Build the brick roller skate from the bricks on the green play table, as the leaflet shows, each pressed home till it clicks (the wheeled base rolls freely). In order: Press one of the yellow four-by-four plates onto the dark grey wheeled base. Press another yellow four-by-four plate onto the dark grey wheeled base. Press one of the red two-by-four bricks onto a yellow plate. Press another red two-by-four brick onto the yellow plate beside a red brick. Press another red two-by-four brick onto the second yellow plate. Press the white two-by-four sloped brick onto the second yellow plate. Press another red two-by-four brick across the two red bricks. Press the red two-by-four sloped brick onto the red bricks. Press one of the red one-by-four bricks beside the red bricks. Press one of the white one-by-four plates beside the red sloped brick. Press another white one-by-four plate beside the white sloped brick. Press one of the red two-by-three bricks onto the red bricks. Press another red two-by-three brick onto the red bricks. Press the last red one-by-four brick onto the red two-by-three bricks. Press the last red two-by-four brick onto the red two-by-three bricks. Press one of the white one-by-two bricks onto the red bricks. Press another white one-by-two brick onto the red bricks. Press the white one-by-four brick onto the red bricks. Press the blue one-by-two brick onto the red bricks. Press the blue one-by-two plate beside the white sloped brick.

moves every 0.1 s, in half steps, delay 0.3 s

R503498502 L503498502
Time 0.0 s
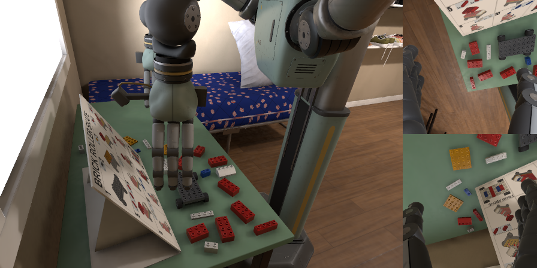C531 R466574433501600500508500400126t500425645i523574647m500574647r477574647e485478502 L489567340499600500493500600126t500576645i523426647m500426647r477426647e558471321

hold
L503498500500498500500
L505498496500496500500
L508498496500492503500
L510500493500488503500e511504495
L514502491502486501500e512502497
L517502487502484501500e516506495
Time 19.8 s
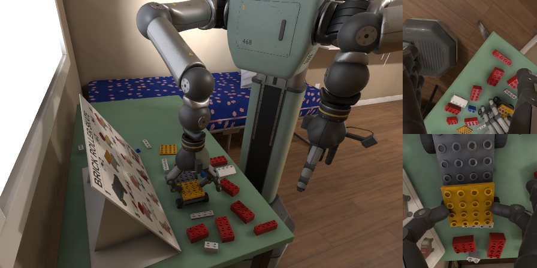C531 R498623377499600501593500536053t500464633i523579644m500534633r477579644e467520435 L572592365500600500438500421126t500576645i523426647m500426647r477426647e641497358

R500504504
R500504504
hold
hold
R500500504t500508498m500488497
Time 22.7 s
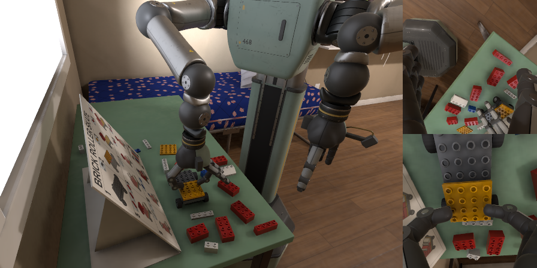C531 R498622378499600501593500536037t500469629i523603629m500524631r477603629e466519436 L572592365499600500438500421126t500576645i523426647m500426647r477426647e641497358

Rt500504500m500495500
Rt500504500m500495500
Rt500504500m500495500
Rt500505500m500495500
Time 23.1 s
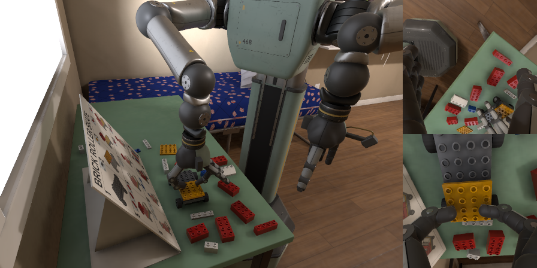C531 R498622378499600501593500536026t500474629i523603629m500518631r477603629e466519436 L572592365499600500438500421126t500576645i523426647m500426647r477426647e641497358

Rt500505500m500495500
Rt500505500m500495500
Rt500505499m500495500
Rt500505499m500495500
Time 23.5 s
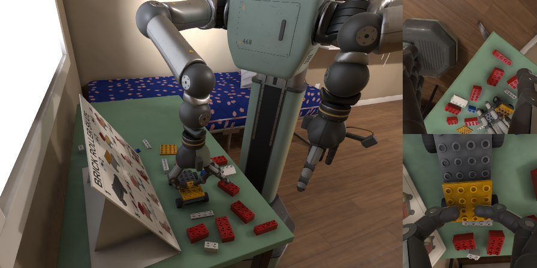C531 R498622378499600501593500536016t500479630i523603629m500512631r477603629e466519436 L572592365499600500438500421126t500576645i523426647m500426647r477426647e641497358

Rt500505499m500495500
Rt500505500
Rt500505500
Rt500505500
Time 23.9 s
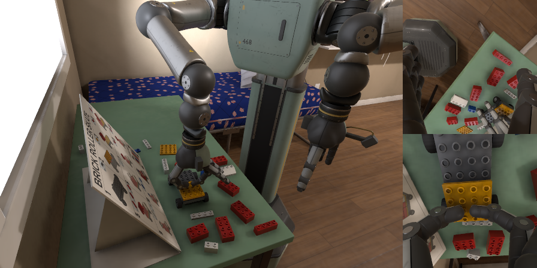C531 R498622378499600501593500536005t500484629i523603629m500506631r477603629e466519436 L572592365499600500438500421126t500576645i523426647m500426647r477426647e641497358

R500502504498500502500t500505500
R500506504496500504500t500505499
R500508504496500504500t500501498i500499501m500497498r500499501
R500508504t500502498i500495504m500496497r500495504
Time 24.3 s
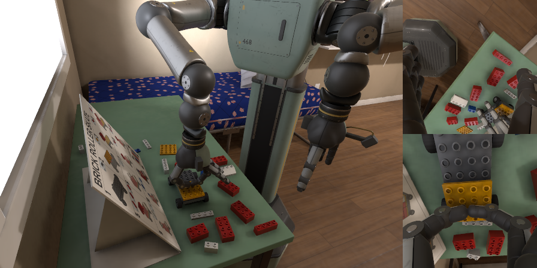C531 R498622378499600501593500536000t500489630i523603629m500504631r477603629e466519436 L572592365499600500438500421126t500576645i523426647m500426647r477426647e641497358

R500510504i500494505r500494505
R498512502i500494505r500494505
R498514504t500505497i500494504m500491495r500494504
R498518504t500509495i500494505m500485491r500494505
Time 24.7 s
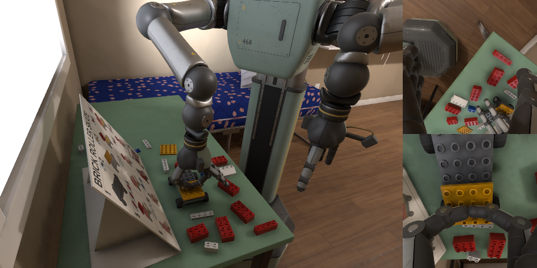C531 R498623378497600499593503536000t500490629i523600631m500504630r477600631e466520436 L572592365499600500438500421126t500576645i523426647m500426647r477426647e641497358

R498522504t500510494i500493504m500483490r500493504
R499526506i500493504m500484491r500493504
R497530506t500509496i500493504r500493504
R497534508i500493504r500493504
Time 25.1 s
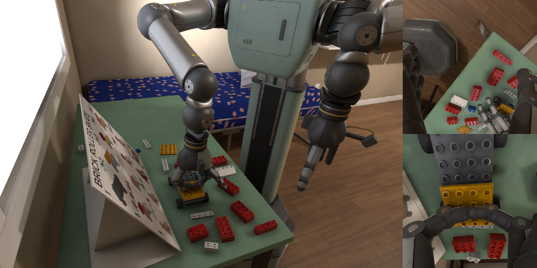C531 R498624377497600499593503536000t500492627i523593637m500504628r477593637e467520435 L572592365499600500438500421126t500576645i523426647m500426647r477426647e641497358

R497538508i500493504r500493504
R497540508i500493504m500484493r500493504
Ri500495503r500495503e508516497
hold
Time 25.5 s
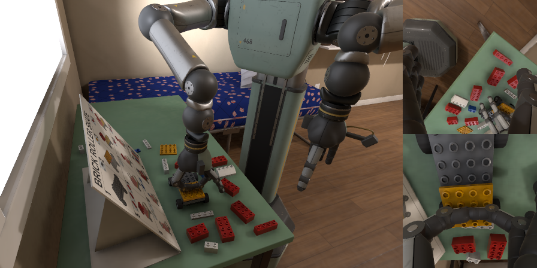C531 R499625377497600498593504535000t500492625i523584642m500504626r477584642e467521435 L572592365499600500438500421126t500576645i523426647m500426647r477426647e641497358

hold
hold
R495524511
R495512511
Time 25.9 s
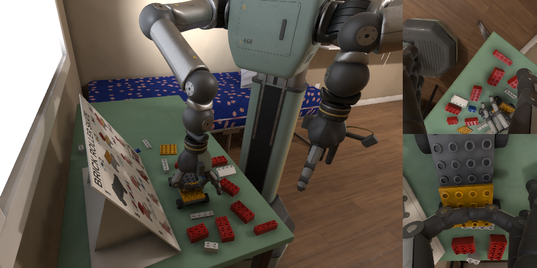C531 R499625377497600499593503536000t500492624i523579645m500504626r477579645e468521435 L572592365499600500438500421126t500576645i523426647m500426647r477426647e641497357

R497502506
R499494506
R498486504m500484491
R496482502t500509495m500484490
